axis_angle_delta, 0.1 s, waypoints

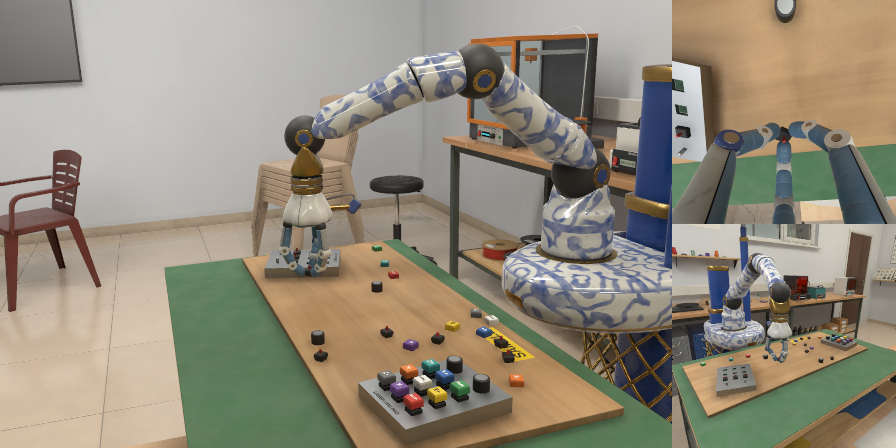R 623 -41 72, 1 -1 -100, 59 81 0, 14, tips 0 -14 146, 14 7 146, -14 8 146. Base. Camera 892 1092 462, -27 -93 -25, -96 28 -4

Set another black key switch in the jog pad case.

position: -2.0 -8.0 0.5; rotation: 0.01 0.04 1.00 10.6; gripper: 0.1; thumb: 0.0 0.6 -0.2; index: -0.8 -0.4 -0.4; middle: 0.8 -0.4 -0.4
base: 0.0 0.0 0.0
